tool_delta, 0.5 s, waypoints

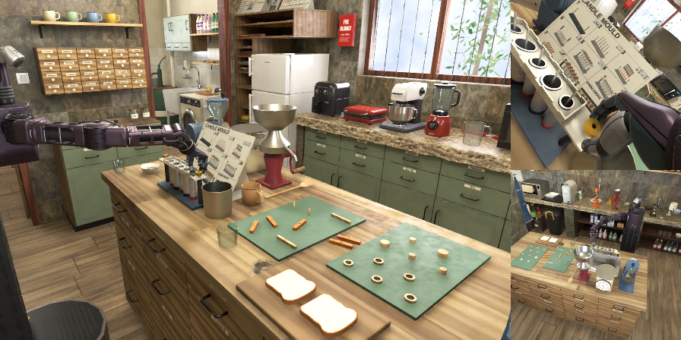R -235 481 1352, 0 100 0, 62 0 79, 33, tips 12 18 105, 20 62 106, 6 64 106, -8 35 50, -18 33 46. Base. Camera 1537, 0 33 94, 100 1 0

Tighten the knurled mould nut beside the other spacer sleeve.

R480512502500499500498t500500500i499499500m500497499r500499505l501500504 B500500500
